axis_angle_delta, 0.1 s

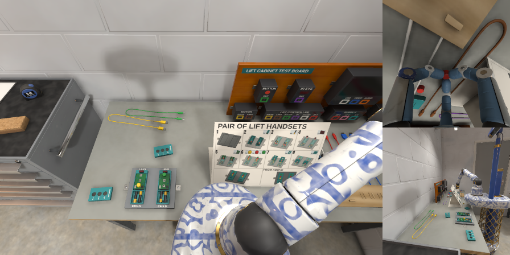R 325 -406 11, 3 16 -99, 2 99 16, 11, tips 0 -14 132, 12 7 132, -12 7 131. Base. Camera 13 151 794, 58 0 -82, 0 -100 0

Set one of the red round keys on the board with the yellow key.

position: 0.0 0.0 3.4; gripper: 0.8; thumb: 0.0 0.1 -0.1; index: -0.3 -0.2 -0.2; middle: 0.1 -0.1 -0.1
base: 0.0 0.0 0.0
